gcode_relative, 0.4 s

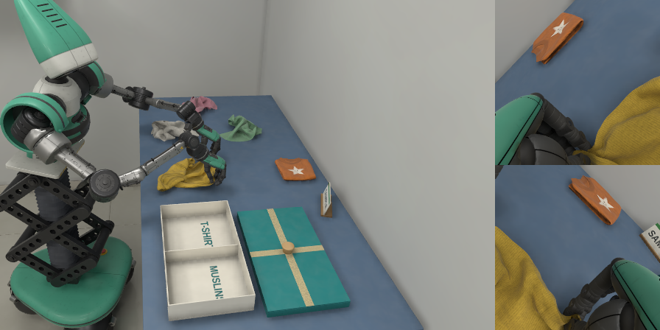R 629 -28 43, 0 0 -100, 92 39 0, 0, tips 14 38 125, 21 50 126, 8 50 126, -12 47 121, -28 49 109. L 594 158 42, 0 0 -100, -100 -4 0, 0, tips 14 -38 124, 21 -52 126, 2 -50 125, -13 -47 121, -28 -49 109. Base. Camera 737 -1452 990, 1 85 -52, 100 3 7

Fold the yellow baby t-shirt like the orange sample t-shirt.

T1 G91 G1 X3.5 Y1.6 Z44.4 A0.0 B-0.1 C-2.0 S0.0
T2 G91 G1 X-7.4 Y5.5 Z44.2 A-0.1 B0.2 C2.1 S0.0
